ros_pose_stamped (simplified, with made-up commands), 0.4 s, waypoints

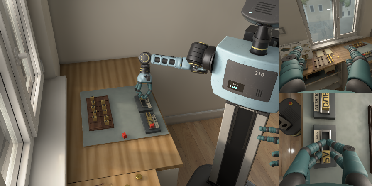R 31 -548 67, 38 19 -91, 69 -71 14, 0, tips 19 -4 131, 19 9 130, -19 19 131, -19 -16 131. L 405 152 378, 47 -88 -7, -88 -46 -15, 112, tips 19 66 131, 19 -66 131, -19 -66 131, -19 66 131. Base. Camera 1164 156 1039, -68 -44 -58, -54 84 0
right_pose: {position: {x: 0.0306, y: -0.5482, z: 0.0674}, orientation: {x: -0.900, y: -0.380, z: -0.215, w: 0.015}}
right_gripper: {position: 0.0000}
right_thumb: {thumb_x: 0.0186, thumb_y: -0.0042, thumb_z: 0.1306}
right_index: {index_x: 0.0186, index_y: 0.0089, index_z: 0.1302}
right_middle: {middle_x: -0.0186, middle_y: 0.0190, middle_z: 0.1311}
right_ring: {ring_x: -0.0186, ring_y: -0.0156, ring_z: 0.1309}
left_pose: {position: {x: 0.4045, y: 0.1516, z: 0.3780}, orientation: {x: 0.599, y: -0.420, z: 0.609, w: 0.305}}
left_gripper: {position: 0.1117}
left_thumb: {thumb_x: 0.0186, thumb_y: 0.0661, thumb_z: 0.1310}
left_index: {index_x: 0.0186, index_y: -0.0662, index_z: 0.1310}
left_middle: {middle_x: -0.0186, middle_y: -0.0662, middle_z: 0.1310}
left_ring: {ring_x: -0.0186, ring_y: 0.0662, ring_z: 0.1310}
base: {forward: 0.0000, left: 0.0000, turn_left: 0.000}

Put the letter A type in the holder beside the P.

right_pose: {position: {x: 0.0305, y: -0.5484, z: 0.0635}, orientation: {x: -0.904, y: -0.374, z: -0.204, w: 0.024}}
right_thumb: {thumb_x: 0.0186, thumb_y: -0.0019, thumb_z: 0.1297}
right_index: {index_x: 0.0186, index_y: 0.0056, index_z: 0.1287}
right_middle: {middle_x: -0.0186, middle_y: 0.0136, middle_z: 0.1291}
right_ring: {ring_x: -0.0186, ring_y: -0.0101, ring_z: 0.1292}
left_pose: {position: {x: 0.4046, y: 0.1518, z: 0.3780}, orientation: {x: 0.599, y: -0.420, z: 0.609, w: 0.305}}
base: {forward: 0.0000, left: 0.0001, turn_left: 0.000}
